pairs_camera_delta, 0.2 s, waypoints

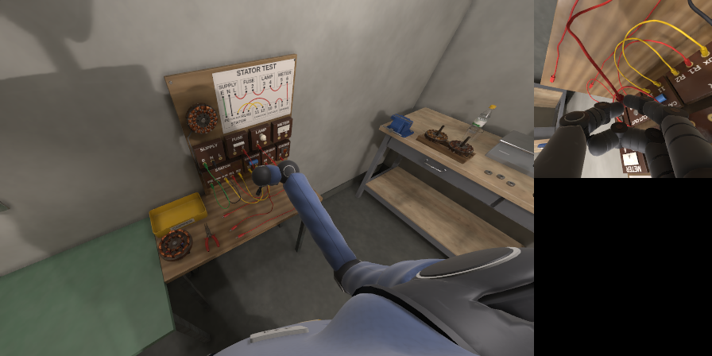R 3 -4 975, 8 1 100, -90 -43 8, 0, tips 0 -10 174, 15 9 174, -15 -25 120. Base. Head -20 45. Camera 931, 0 -70 -71

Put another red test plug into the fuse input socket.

position x=-42 y=-16 z=-7 rotation rx=-0.1 ry=-6.7 rz=-6.8 grip=+1 thumb thumb_x=+0 thumb_y=+18 thumb_z=-12 index index_x=+0 index_y=-20 index_z=-11 middle middle_x=+0 middle_y=+0 middle_z=+0 | base forward=+0 left=+0 turn_left=+0.0
